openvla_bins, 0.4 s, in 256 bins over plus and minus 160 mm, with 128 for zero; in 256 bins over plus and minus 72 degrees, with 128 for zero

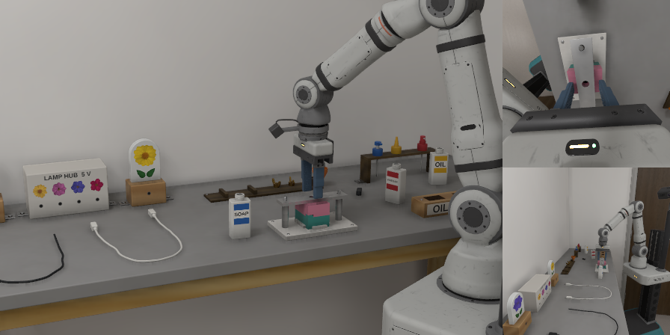R 138 50 1734, 1 96 28, -36 -26 90, 47. Base. Camera 613, -1 -96 -27

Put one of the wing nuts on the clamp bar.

119 103 158 128 149 134 75 128 128 128
